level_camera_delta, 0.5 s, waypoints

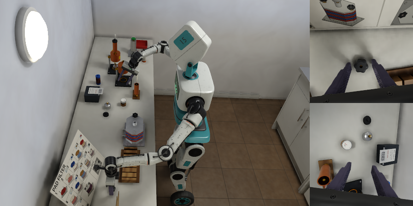R -147 1350 1690, -40 92 4, -90 -40 15, 60. L -148 1533 880, 0 100 0, 0 0 100, 60. Base. Camera 1553, 5 68 73, 100 -7 0

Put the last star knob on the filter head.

L500494500500500500467 B500500500
